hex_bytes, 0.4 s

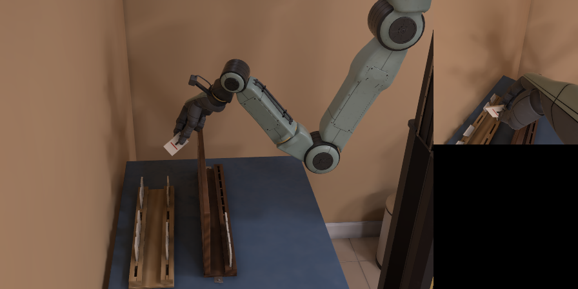R -101 780 1382, -43 85 -31, -27 20 94, 1, tips 20 45 148, 31 65 150, 9 64 150, -13 52 67. Camera 1060, 0 50 86, 100 0 0

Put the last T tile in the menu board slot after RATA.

5FA6CA5AC57E5AF2BEFFF800800800800800800800800800800800800
